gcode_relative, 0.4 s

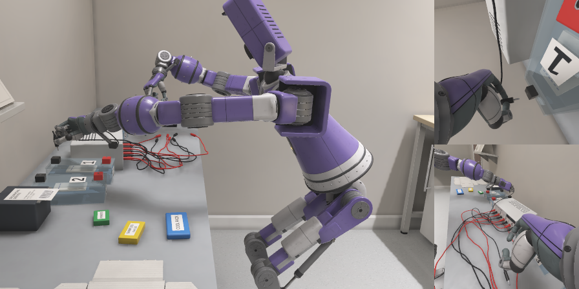R 522 -361 173, -29 29 -91, 71 70 0, 10, tips 17 29 107, 18 65 108, 7 44 74, -10 40 66. L 837 103 130, 86 31 -40, -35 94 -1, 1, tips 16 -35 106, 19 -55 108, 6 -46 63, -10 -43 56. Base. Camera 430 1479 518, -8 -96 -27, -100 8 4

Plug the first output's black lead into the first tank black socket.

T1 G91 G1 X0.0 Y0.0 Z0.0 A0.0 B0.0 C0.0 S9.7
T2 G91 G1 X1.6 Y-1.5 Z-5.1 A0.3 B-0.1 C-0.2 S0.0
T2 M100 (thumb) -1.3 8.0 5.0
T2 M100 (index) -1.8 -7.3 5.6
T2 M100 (middle) 0.0 0.0 -1.1
